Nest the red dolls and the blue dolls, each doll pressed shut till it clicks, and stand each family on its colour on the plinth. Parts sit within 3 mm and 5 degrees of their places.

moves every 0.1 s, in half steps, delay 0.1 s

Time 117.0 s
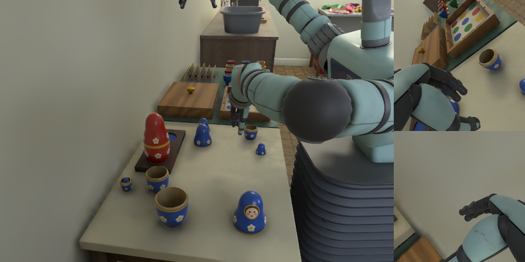C529 R501524497500600500400500501081t513490603i518589604m503590605e569513547 L534603440499600500511500401034t513484605i520437605m505438605e541543346

L568530506500506498500
L548524506
L530518504
L514512500
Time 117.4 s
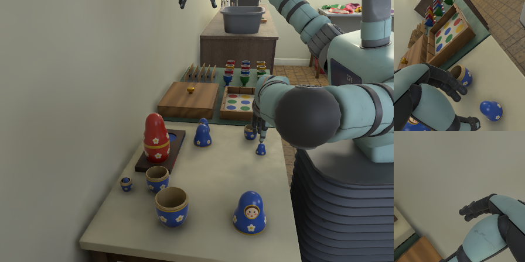C529 R501524497500600500400500501081t513490603i518589604m503590605e569513547 L547610442500600500508500400034t513484605i520437605m505438605e539547348

L506506499500502500500
hold
hold
L502498500
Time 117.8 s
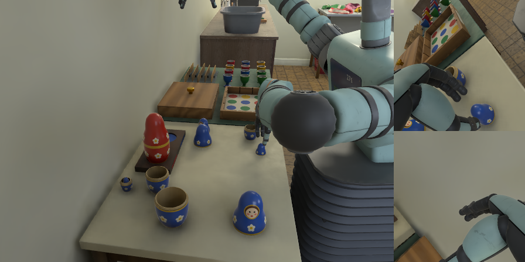C529 R501524497500600500400500501081t513490603i518589604m503590605e569513547 L548611442500600500507500400034t513484605i520437605m505438605e539548348

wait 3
L504516499
L504534499
L502534498
L502522498
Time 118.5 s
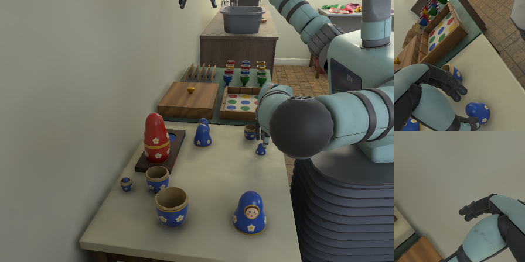C529 R501524498500600500400500501081t513490603i518589604m503590605e569513547 L548615442500600500507500400034t513484605i520437605m505438605e538552349

L502508498
hold
L502498500
hold
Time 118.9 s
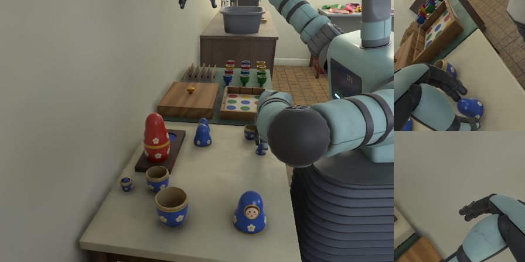C529 R501524497500600500400500501081t513490603i518589604m503590605e569513547 L548619442500600500507500400034t513484605i520437605m505438605e538555349

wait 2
Lt500494500i500505500m500505500
hold
Li500505500m500505500
Lt500495500i500505500m500505500
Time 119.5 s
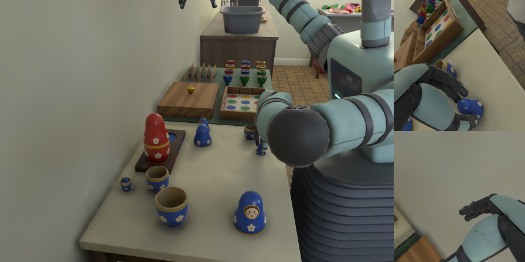C529 R501524497500600500400500501081t513490603i518589604m503590605e569513547 L548619442500600500507500400024t513479605i520442605m505442605e538555349

Lt500496500i500505500m500505500
Lt500496500i500505500m500505500
Lt500501500i500505500m501500500
Lt500499500i500501500m500501500
